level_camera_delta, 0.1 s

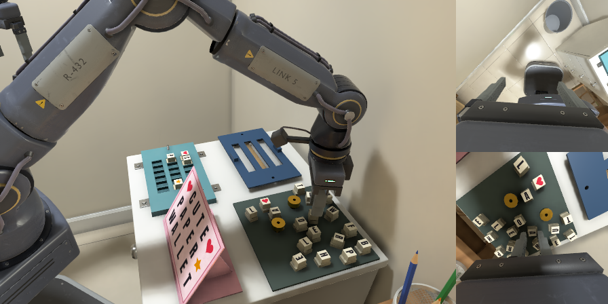R 172 457 464, -1 100 -1, 12 1 99, 23. L -531 268 792, 0 100 0, 89 0 -46, 110. Base. Camera 1226, 0 58 82, 100 1 0

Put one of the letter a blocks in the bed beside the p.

R499505500 L500500500500500500500
